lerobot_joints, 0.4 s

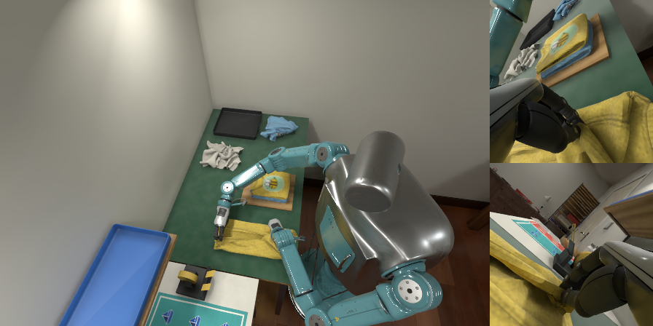R joints 34 42 -38 71 128 -44 -92, 546 -219 28, 30 48 -82, 43 70 57, 0, tips 15 47 122, 22 54 125, 5 53 124. L joints 51 2 -80 98 45 -64 -3, 301 -158 36, 0 0 -100, -2 100 0, 0, tips 15 -49 121, 23 -57 126, 5 -48 121. Torso joints 298. Base. Camera 507 304 1195, -12 -61 -78, -96 26 -5
{"right_j1.pos": 33.7, "right_j2.pos": 42.3, "right_j3.pos": -38.1, "right_j4.pos": 71.0, "right_j5.pos": 128.2, "right_j6.pos": -44.0, "right_j7.pos": -91.6, "right_grip.pos": 0, "right_thumb_x.pos": 15.3, "right_thumb_y.pos": 46.6, "right_thumb_z.pos": 121.6, "right_index_x.pos": 22.2, "right_index_y.pos": 54.4, "right_index_z.pos": 125.0, "right_middle_x.pos": 4.7, "right_middle_y.pos": 52.9, "right_middle_z.pos": 124.2, "left_j1.pos": 51.0, "left_j2.pos": 2.0, "left_j3.pos": -80.4, "left_j4.pos": 97.5, "left_j5.pos": 45.2, "left_j6.pos": -63.5, "left_j7.pos": -2.6, "left_grip.pos": 0, "left_thumb_x.pos": 15.3, "left_thumb_y.pos": -49.1, "left_thumb_z.pos": 120.9, "left_index_x.pos": 22.7, "left_index_y.pos": -57.2, "left_index_z.pos": 126.1, "left_middle_x.pos": 5.1, "left_middle_y.pos": -47.9, "left_middle_z.pos": 121.2, "t1.pos": 297.6, "forward.pos": 0.0, "left.pos": 0.0, "turn_left.pos": 0.0}

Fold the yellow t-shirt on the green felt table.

{"right_j1.pos": 32.0, "right_j2.pos": 42.5, "right_j3.pos": -35.7, "right_j4.pos": 69.6, "right_j5.pos": 130.4, "right_j6.pos": -46.3, "right_j7.pos": -94.9, "right_grip.pos": 0, "right_thumb_x.pos": 19.6, "right_thumb_y.pos": 72.1, "right_thumb_z.pos": 106.7, "right_index_x.pos": 19.5, "right_index_y.pos": 33.0, "right_index_z.pos": 114.1, "right_middle_x.pos": 5.1, "right_middle_y.pos": 44.1, "right_middle_z.pos": 118.9, "left_j1.pos": 50.9, "left_j2.pos": 1.5, "left_j3.pos": -81.0, "left_j4.pos": 96.4, "left_j5.pos": 45.8, "left_j6.pos": -62.7, "left_j7.pos": -4.1, "left_grip.pos": 0, "left_thumb_x.pos": 19.8, "left_thumb_y.pos": -72.6, "left_thumb_z.pos": 106.8, "left_index_x.pos": 19.2, "left_index_y.pos": -32.4, "left_index_z.pos": 113.7, "left_middle_x.pos": 4.5, "left_middle_y.pos": -45.1, "left_middle_z.pos": 120.0, "t1.pos": 297.6, "forward.pos": 0.0, "left.pos": 0.0, "turn_left.pos": 0.0}
